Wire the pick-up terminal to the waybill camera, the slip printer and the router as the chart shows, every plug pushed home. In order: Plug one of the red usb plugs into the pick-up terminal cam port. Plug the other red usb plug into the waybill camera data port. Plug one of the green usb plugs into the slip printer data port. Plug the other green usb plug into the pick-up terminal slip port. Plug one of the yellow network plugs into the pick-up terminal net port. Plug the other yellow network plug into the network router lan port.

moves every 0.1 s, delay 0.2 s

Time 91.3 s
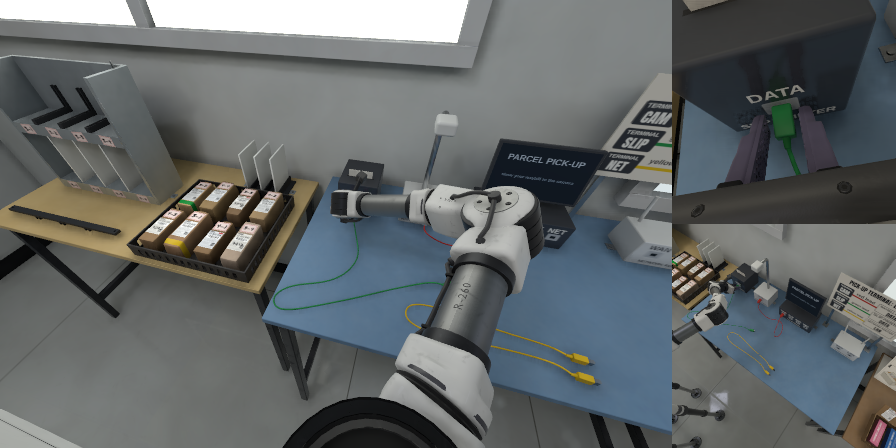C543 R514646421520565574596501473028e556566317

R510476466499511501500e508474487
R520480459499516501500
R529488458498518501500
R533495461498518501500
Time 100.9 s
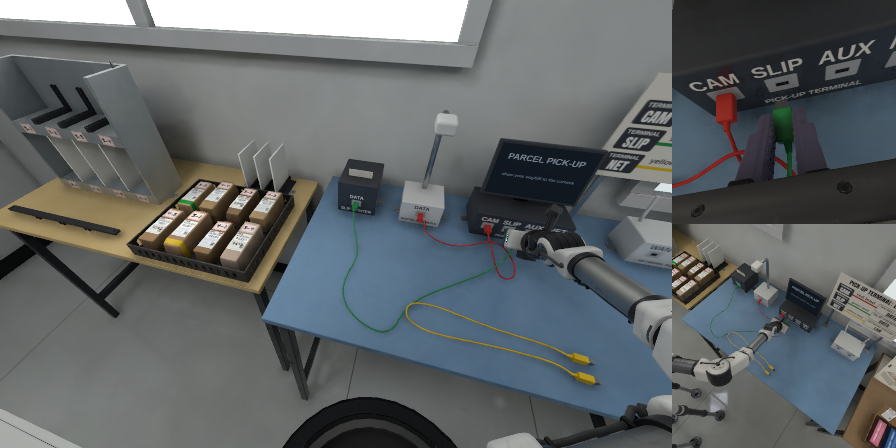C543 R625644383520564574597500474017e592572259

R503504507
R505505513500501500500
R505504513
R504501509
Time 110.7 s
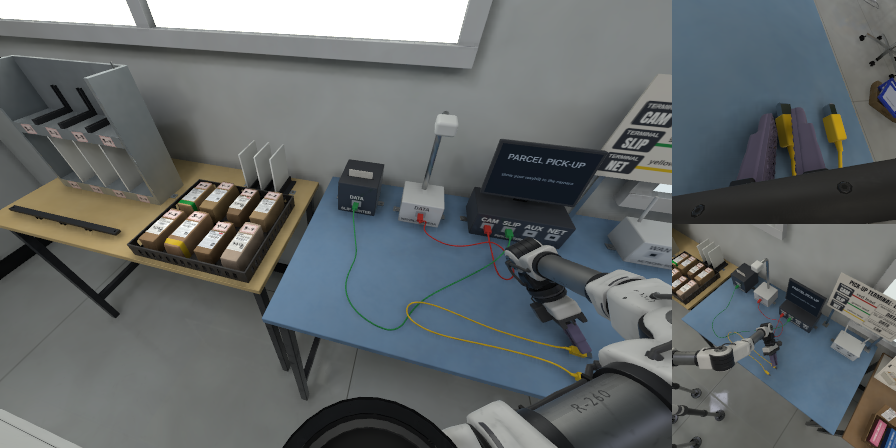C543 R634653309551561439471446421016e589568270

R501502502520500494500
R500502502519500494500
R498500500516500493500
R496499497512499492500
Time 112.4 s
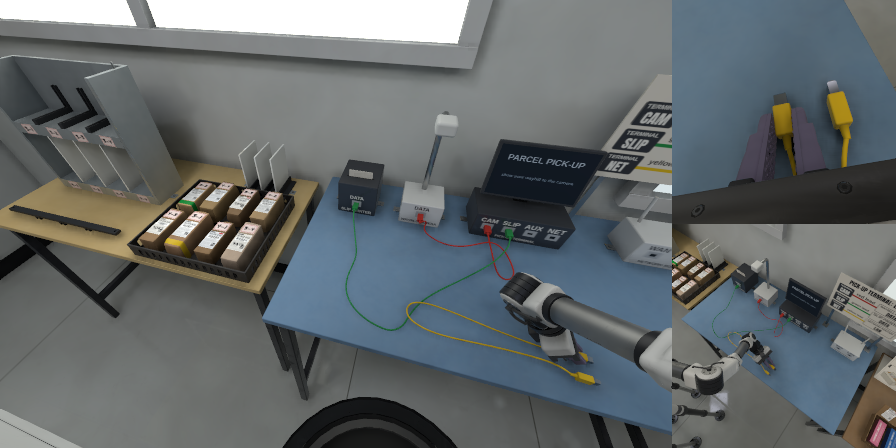C543 R631655305570566474466500406016e592562249

R504474511502491508492
R505475513502487510500e496487476
R507480516503485511500e498498474
R508484519502485511500e499500480
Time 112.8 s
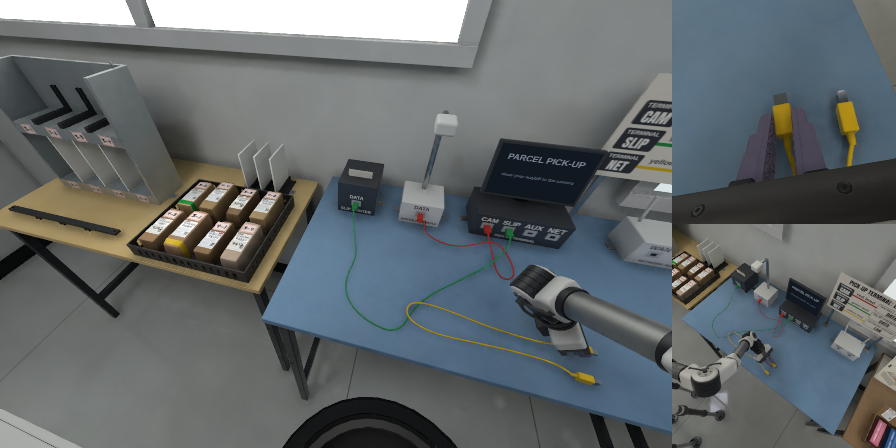C543 R632648308567573482475499403015e590556242

R508487521501485511500
R508489522501485510500
R509492522501484510500
R510494523500483509500
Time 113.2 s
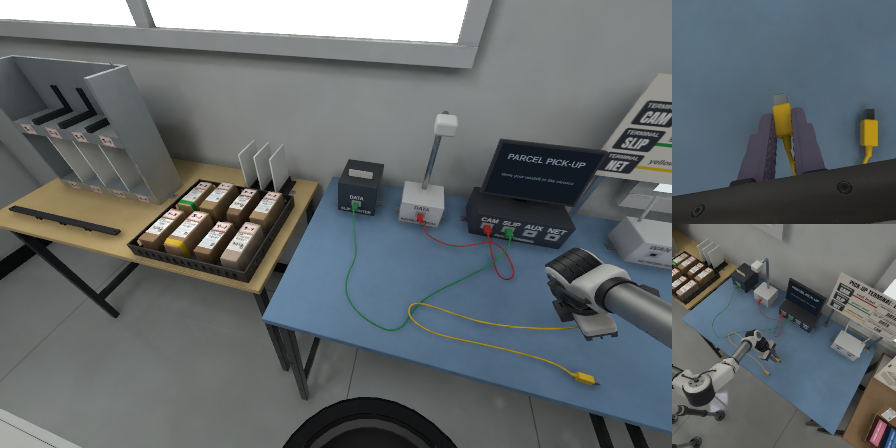C543 R635642316556583497497499400015e590556237

R510496524499483508500
R508497524499483507500
R508498525499482505500
R509498525499482503500
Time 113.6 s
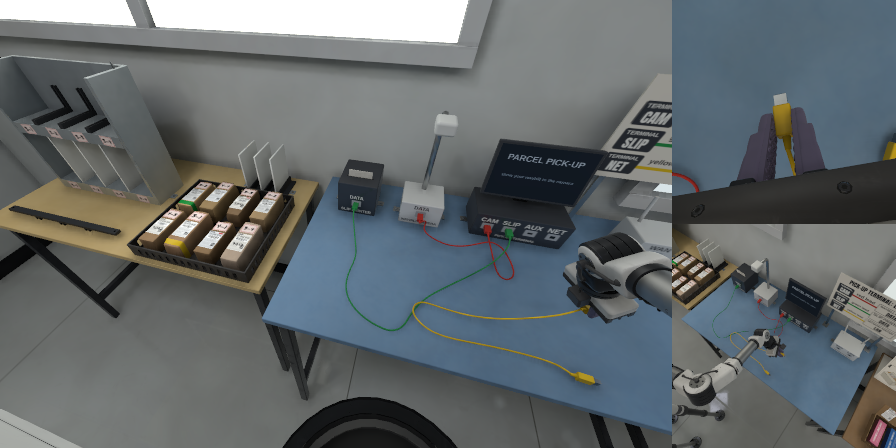C543 R639639326543590509521500402015e591559239

R509500525499482502500
R509500525500481500500
R509500525501481498500
R508499525502482497500
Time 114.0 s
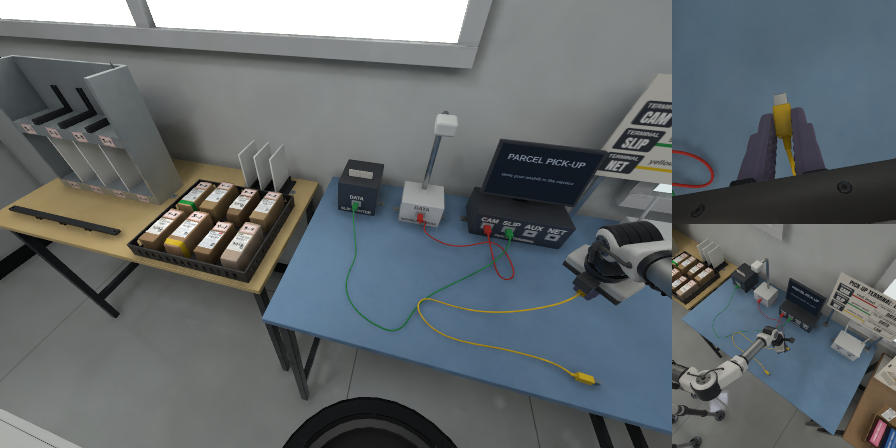C543 R643639337535592518546500411015e592564245

R508499525504482496500
R508500524505483495500
R508501523506483494500
R507501523507484493500
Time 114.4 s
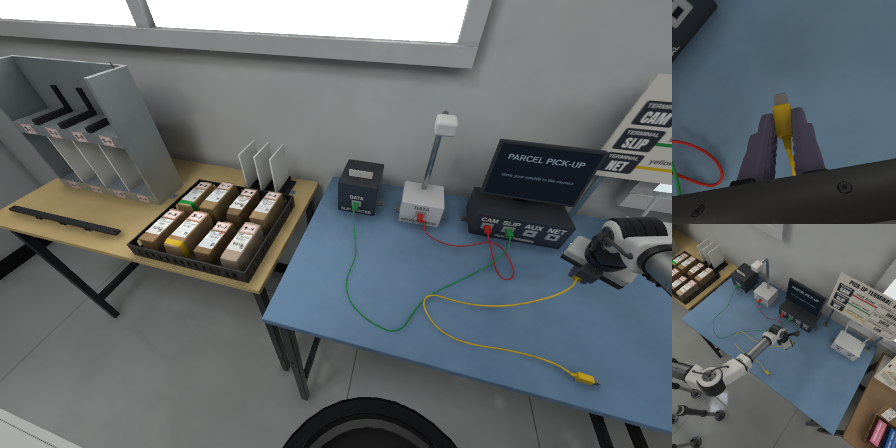C543 R646639348533589531568500427015e593569249

R507502523509484493500
R507502522509485494500
R507504522510485494500
R506505523511485495500
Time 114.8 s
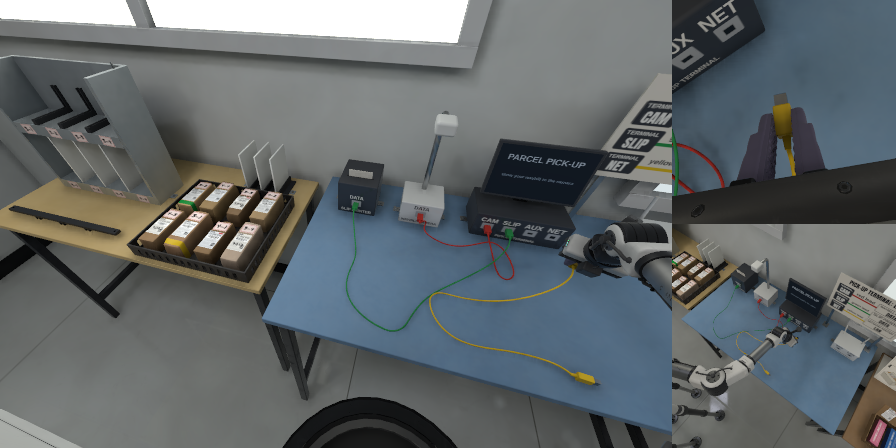C543 R650640357531582548584500445015e593576250

R506507522511485495500
R506508521511486495500
R506509519510489496500
R505510516507493497500
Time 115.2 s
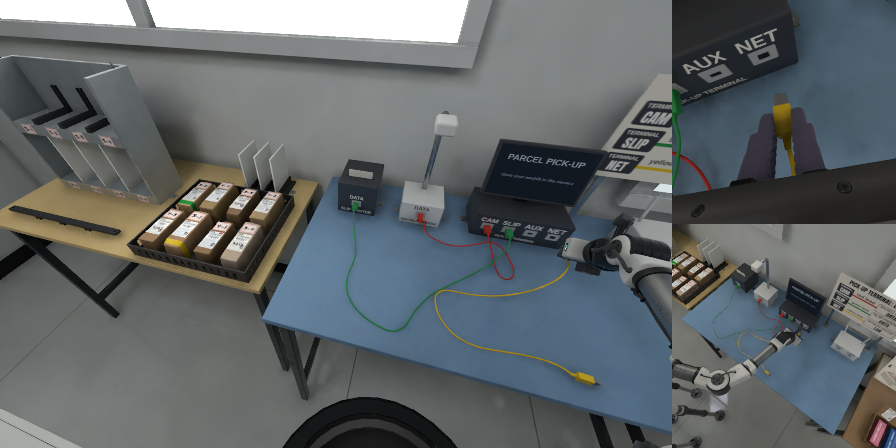C543 R652642368523570568595500467015e593589252

R503506510504496498500
R501502503
hold
hold
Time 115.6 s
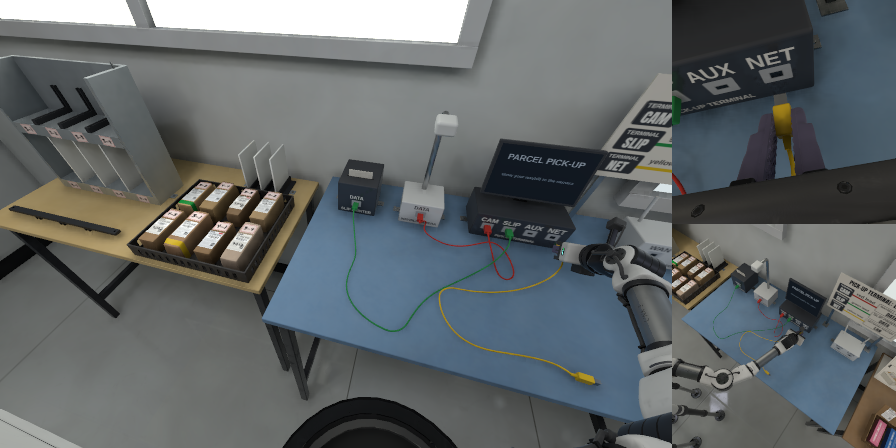C543 R654645372520564574597500474015e591596256

hold
R501503508
R503505516500501500500
R503505516
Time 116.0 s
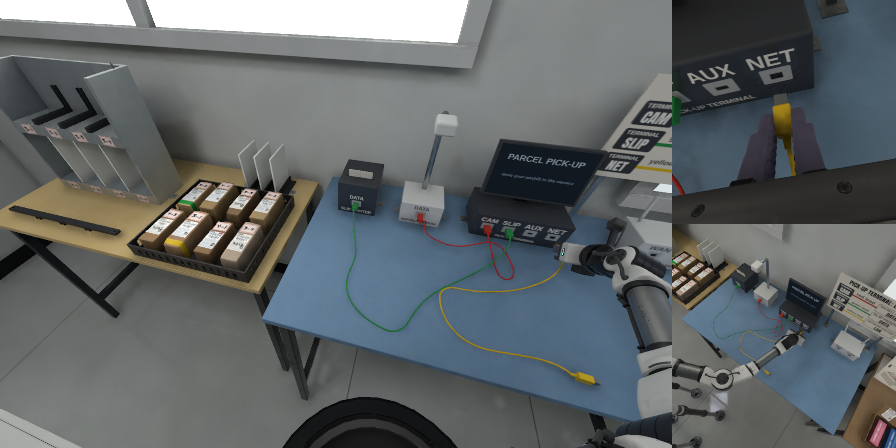C543 R654645374520564574597500474015e591596257

R503502510
R502499506
R502499507
R503500510
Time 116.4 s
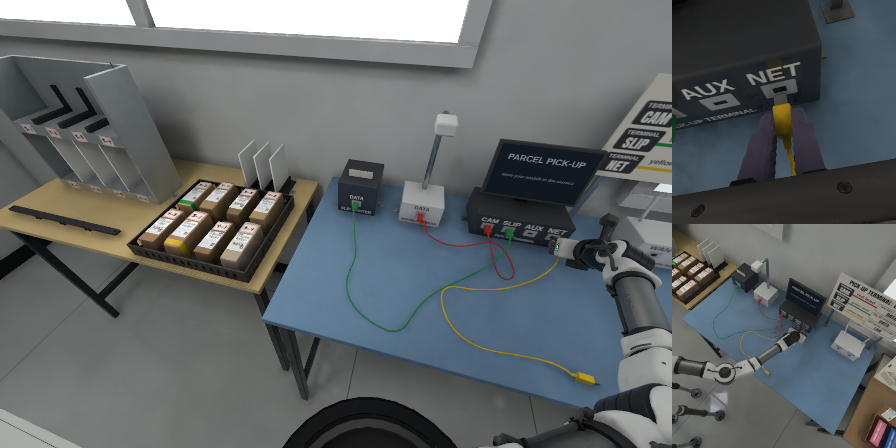C543 R655647378520564574596500473015e590597264

R504500512
R504500512
R503500510
R502500509
